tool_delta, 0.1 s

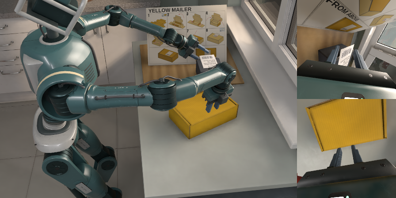R 216 925 1034, -12 97 20, 88 1 48, 30. L 234 963 1482, 80 60 5, 59 -80 5, 45. Base. Camera 1056, -3 64 77, 100 5 0

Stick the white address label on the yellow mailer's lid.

R500500500 L500500500500500500460 B500500500
